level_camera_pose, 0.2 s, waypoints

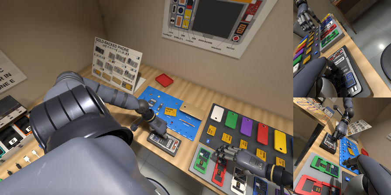R 361 627 128, -19 97 18, -70 -26 67, 96, tips 15 -12 123, 21 106 124, 4 106 125, -13 107 122, -28 104 102. L 63 697 287, 2 100 1, -87 2 50, 13, tips 17 -27 106, 17 -66 107, 7 -43 68, -10 -41 60, -21 -40 54. Base. Head 51 51. Camera 716, 0 78 63, 100 0 0
R590657282481597518430474567096t500500500i500500500m500500500r500500500l500500500 L516674322502600501413502550013t500500500i500500500m500500500r500500500l500500500 B500500500 E500500

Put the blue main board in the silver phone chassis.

L516674322502600501413502550010t500499500i500502500m500500501r500501501 E499500
